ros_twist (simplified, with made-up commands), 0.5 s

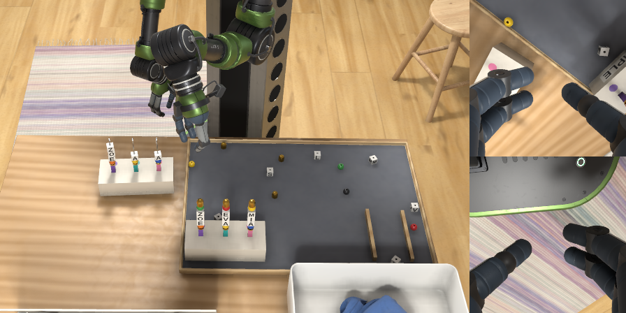R 73 -199 505, 0 -1 -100, 100 0 0, 27, tips 0 -23 145, 12 22 147, -12 22 147. L 493 317 1011, -2 -2 -100, 31 95 -3, 24, tips 0 21 145, 12 -21 147, -12 -20 147. Base. Camera 1283 1043 2102, -54 -42 -73, -63 78 2

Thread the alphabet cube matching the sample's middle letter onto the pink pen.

right_twist: {linear: {x: 0.000, y: 0.000, z: 0.000}, angular: {x: 0.00, y: 0.00, z: 0.00}}
right_gripper: {position: 0.027}
right_thumb: {thumb_x: 0.000, thumb_y: 0.000, thumb_z: 0.000}
right_index: {index_x: 0.000, index_y: 0.000, index_z: 0.000}
right_middle: {middle_x: 0.000, middle_y: 0.000, middle_z: 0.000}
left_twist: {linear: {x: -0.062, y: 0.216, z: -0.048}, angular: {x: 0.01, y: -0.01, z: 0.11}}
left_gripper: {position: 0.024}
left_thumb: {thumb_x: 0.000, thumb_y: 0.000, thumb_z: 0.000}
left_index: {index_x: 0.000, index_y: 0.000, index_z: 0.000}
left_middle: {middle_x: 0.000, middle_y: 0.000, middle_z: 0.000}
cmd_vel: {linear: {x: 0.000, y: 0.000}, angular: {z: 0.000}}
